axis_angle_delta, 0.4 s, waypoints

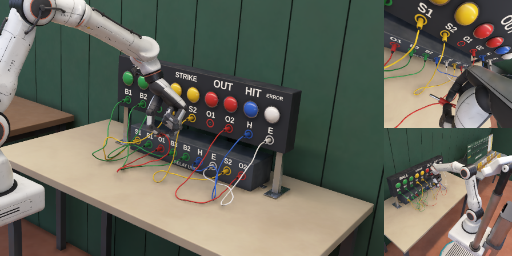R 604 -184 182, -38 -7 -92, 78 -56 -27, 0, tips 25 51 154, 26 77 157, 10 64 89, -15 62 79, -32 60 72. Base. Camera -699 -1235 755, 78 55 -30, 60 -80 7

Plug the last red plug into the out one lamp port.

position: 4.1 -2.2 0.4; rotation: -0.03 -0.58 -0.81 27.7; thumb: 0.3 2.0 -1.0; index: 0.4 -1.9 -1.2; middle: 0.0 0.0 0.0; ring: 0.0 0.0 0.0; little: 0.1 0.0 0.0
base: 0.0 0.0 0.0
